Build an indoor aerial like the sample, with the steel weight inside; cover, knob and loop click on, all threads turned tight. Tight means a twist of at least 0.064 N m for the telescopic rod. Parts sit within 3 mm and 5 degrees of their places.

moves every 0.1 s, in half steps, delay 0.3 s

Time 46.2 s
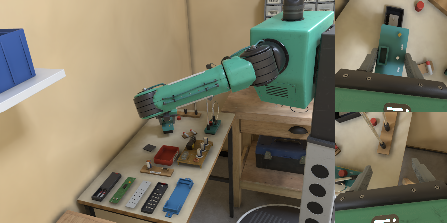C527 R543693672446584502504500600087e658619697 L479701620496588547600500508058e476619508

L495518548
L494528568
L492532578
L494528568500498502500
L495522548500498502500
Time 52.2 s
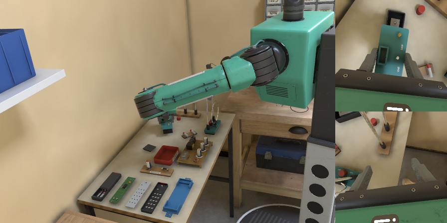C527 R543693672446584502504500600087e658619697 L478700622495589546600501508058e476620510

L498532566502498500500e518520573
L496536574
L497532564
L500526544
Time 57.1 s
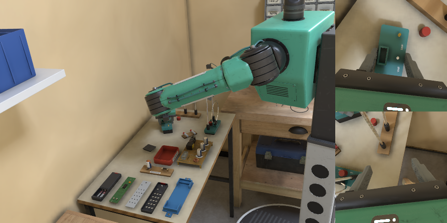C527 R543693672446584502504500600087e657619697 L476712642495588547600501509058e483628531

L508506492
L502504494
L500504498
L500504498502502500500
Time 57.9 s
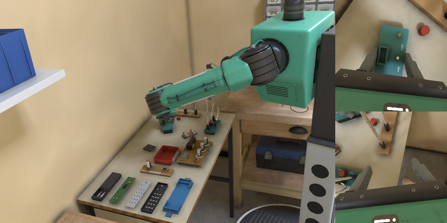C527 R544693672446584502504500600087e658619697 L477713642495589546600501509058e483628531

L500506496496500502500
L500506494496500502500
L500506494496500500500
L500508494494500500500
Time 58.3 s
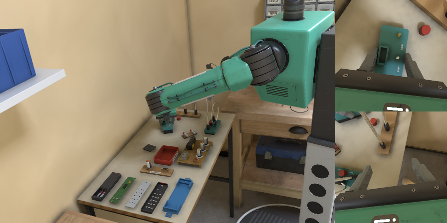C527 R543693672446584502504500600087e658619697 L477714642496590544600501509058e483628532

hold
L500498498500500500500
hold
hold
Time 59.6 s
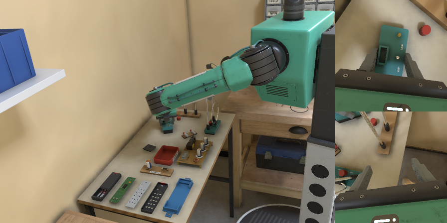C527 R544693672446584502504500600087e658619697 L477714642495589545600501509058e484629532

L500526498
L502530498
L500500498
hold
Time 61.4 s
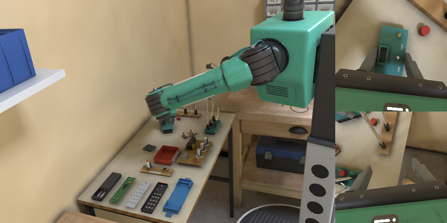C527 R543693672446584502504500600087e658619697 L477714642495588547600501509058e483629531

L502514498
L502518498
L502522496
L502526496
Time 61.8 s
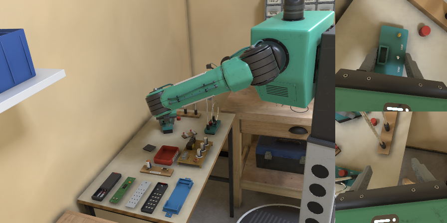C527 R544693672446584502504500600087e658619697 L477714642495588547600501509058e484629531

L502530496
L502534496
L502538496
L502540496
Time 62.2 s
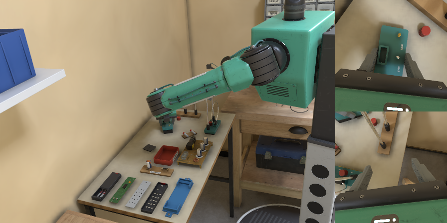C527 R544693672446584502504500600087e657619697 L477714642495588548600501509058e484630531

L502544496
L502548496
L500498498498500500500
hold
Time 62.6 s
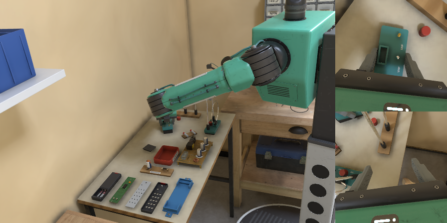C527 R544693671446584502504500600087e657619697 L477714642494587549600502509058e484630531

R502496496
L504494496500500500500
hold
hold
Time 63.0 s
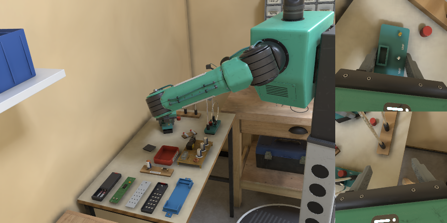C527 R543693672446584502504500600087e657619697 L476715643495588548600501509058e484630531

L502496496498500500500
L502494496
L502494496
hold
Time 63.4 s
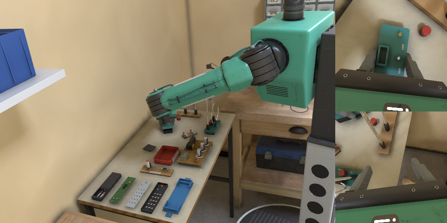C527 R544693672446584502504500600087e658619697 L477715642494588548600502509058e484630531

hold
hold
hold
L500500498500500500512
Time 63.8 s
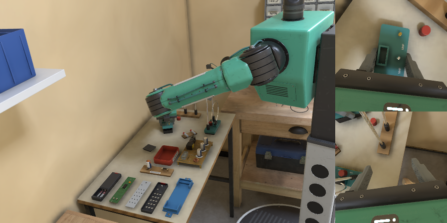C527 R543693672446584502504500600087e658619697 L477714642494588547600502509058e484629531

hold
hold
hold
hold
hold
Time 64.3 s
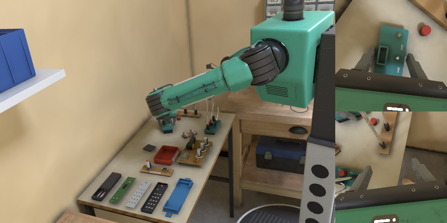C527 R543693672446584502504500600087e658619697 L477714642495588547600501509070e484629531

L500480498
L498464498
L488464499500500498500
L484476499
L486486499500500498500
hold
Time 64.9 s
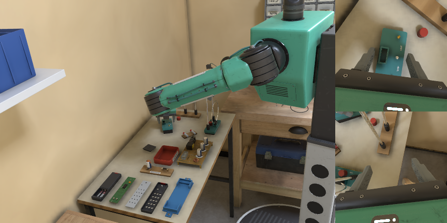C527 R543693672446584502504500600087e658619697 L476710642495588547600501509070e483628530

hold
L502498498500500500460
L502498496500500500460
L500498496500500500460
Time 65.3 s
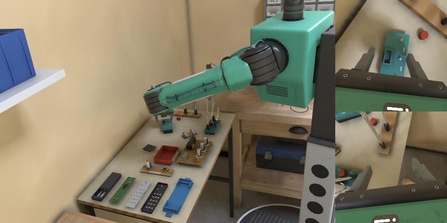C527 R543693672446584502504500600087e658619697 L474707642496588547600500509070e482626530

L500498498502500500460
L500498498502500500473
hold
hold
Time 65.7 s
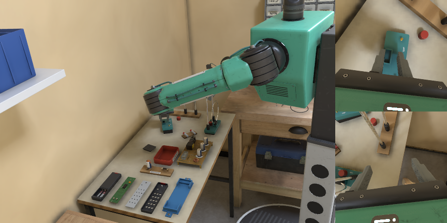C527 R543693672446584502504500600087e658619697 L474707642496588546600500509015e482626530

hold
L502500498
L502504498
L500508498
L500508498
L500510496
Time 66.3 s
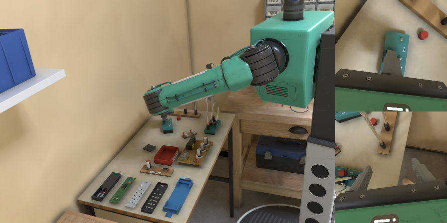C527 R543693672446584502504500600087e658619697 L474708642496588547600500509000e482626530

L500514496
L500518496
L500522496
L502526496
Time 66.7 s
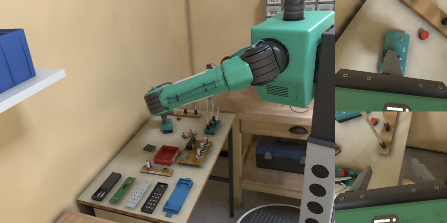C527 R544693672446584502504500600087e658619697 L474708643496588547600500509000e482627530

L502530496
L502534496
L502536496
L502540496
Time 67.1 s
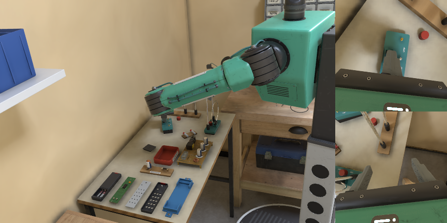C527 R544693672446584502504500600087e657619697 L474708643496588548600500509000e483627530

L502544496
L498502500500500500500
L500502498498500500500
hold
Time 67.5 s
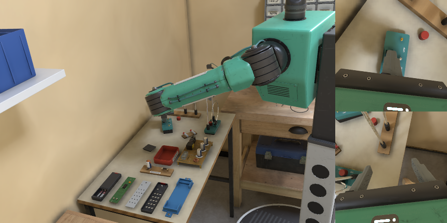C527 R544693671446584502504500600087e657619697 L474708643496587549600500509000e483628530

L504502494498500500500
hold
hold
R500500498
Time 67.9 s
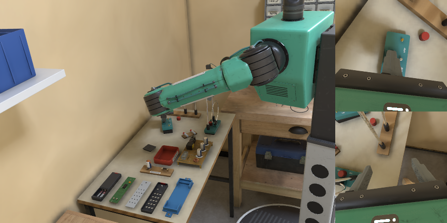C527 R543694672446584502504500600087e657619697 L474708643496588548600500509000e482627530

hold
L502502496498500500500
L500498496
L500496498500500500540
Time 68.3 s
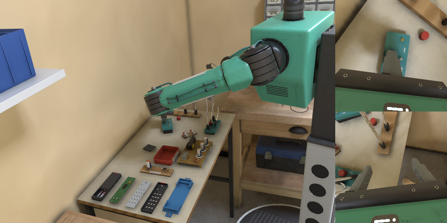C527 R544693672446584502504500600087e658619697 L474708643496588548600500509000e482627530

L500496498502500500540
L502496498502500500540
L502496498500500500540
L500496498500500500528
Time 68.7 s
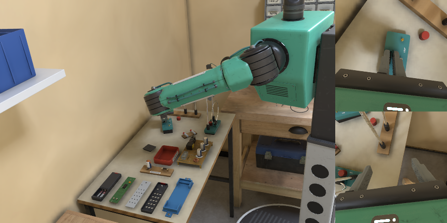C527 R543693672446584502504500600087e658619697 L474708643496588547600500509019e482627530

hold
L506504496
L518514493498500500500
L523522491
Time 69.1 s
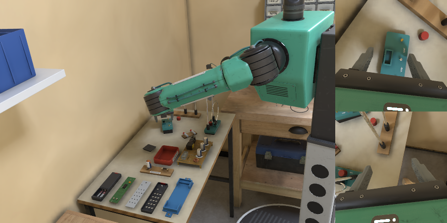C527 R544693672446584502504500600087e658619697 L474708643496588548600500509076e482627530

L514528495
L506526496
L502514498
hold
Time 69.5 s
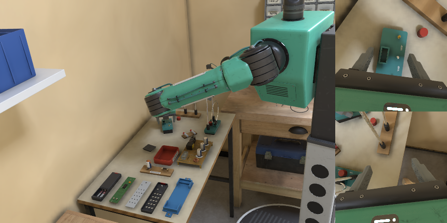C527 R544693672446584502504500600087e658619697 L477712642496588547600500509076e483628530

hold
L500498496500500500460
L500498496500500500460
L500498498500500500460
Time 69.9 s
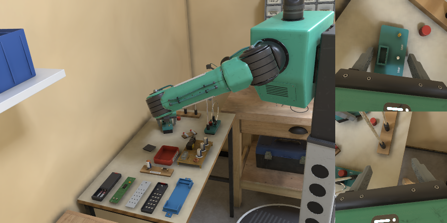C527 R543693672446584502504500600087e658619697 L477715642496588547600500509076e484630531

L502498498500500500490
L502498498500500500490
L502498498500500500490
hold
hold
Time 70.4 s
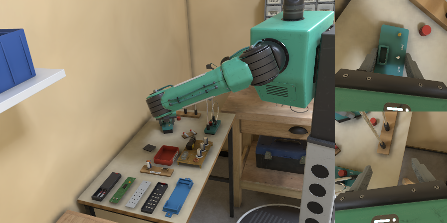C527 R543693672446584502504500600087e658619697 L477715642496588547600500509058e484630531

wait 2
L500496492
L501496488
L503496486
L503496486
L501498490
L500498494502500500500
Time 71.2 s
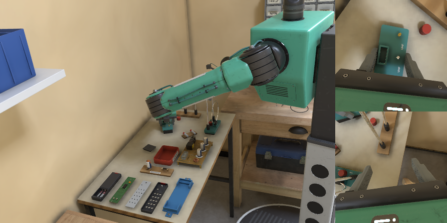C527 R543693672446584502504500600087e658619697 L477714641496588547600500509058e484630530

L502500496506500500500
L502500496506500502500
L502500496506500502500
L500500496508500500500
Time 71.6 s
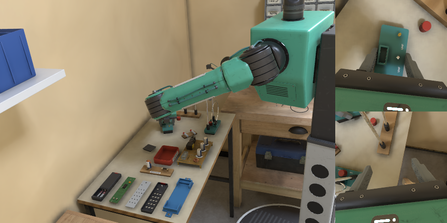C527 R544693672446584502504500600087e658619697 L477714640496588547600500509058e483630528

hold
L500498498504500500500
hold
hold
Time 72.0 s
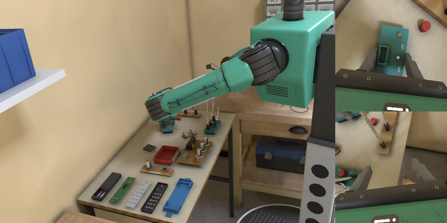C527 R544693672446584502504500600087e658619697 L477715639495585552600500509058e483632525

hold
L502500498
L502504498
L502508496
L502510496
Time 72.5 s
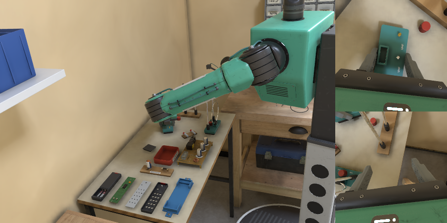C527 R544693672446584502504500600087e658619697 L477715639495585553600500509058e483632525

L502514496
L502518496
L502522496
L502526496
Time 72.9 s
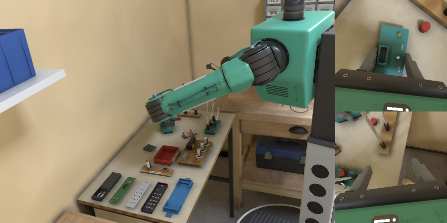C527 R544693672446584502504500600087e658619697 L477716639495584554600500509058e483633525

L502530496
L502532496
L500500498498500500500
hold
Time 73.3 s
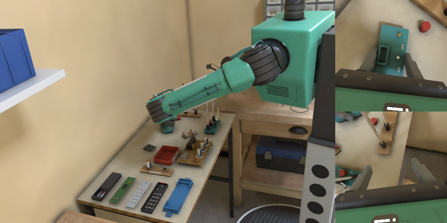C527 R544693672446584502504500600087e657619697 L477716639495584554600500509058e484633525

hold
hold
hold
hold
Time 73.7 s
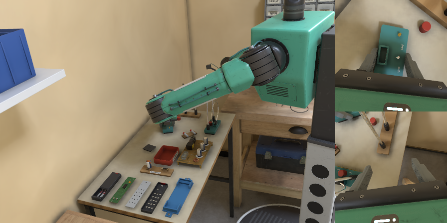C527 R543694672446584502504500600087e657619697 L477716640495584554600500509058e484633525

L502498494
L502496494
hold
L502496496498500502500
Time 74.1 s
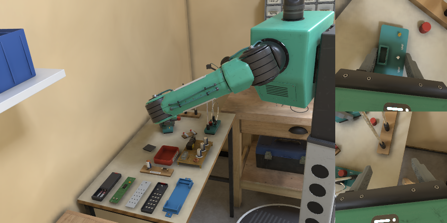C527 R544693672446584502504500600087e658619697 L477716640495584554600500509058e484633525

hold
hold
hold
hold
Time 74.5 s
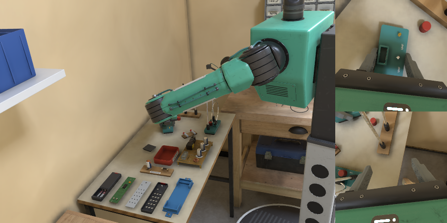C527 R543693672446584502504500600087e658619697 L477716639495584554600500509058e483633524

L500496496
L500494496
hold
hold
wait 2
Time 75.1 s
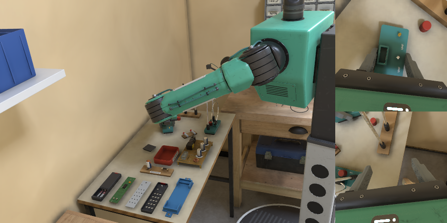C527 R543693672446584502504500600087e658619697 L477715639495584553600501509058e483633524

hold
L502494498
hold
L502494498
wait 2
L500494496
L500492496
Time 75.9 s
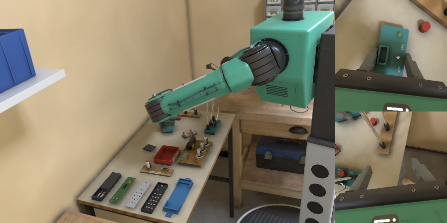C527 R543693672446584502504500600087e658619697 L477715639495584553600501509058e483632524

L500492498
hold
L502496498
hold
hold
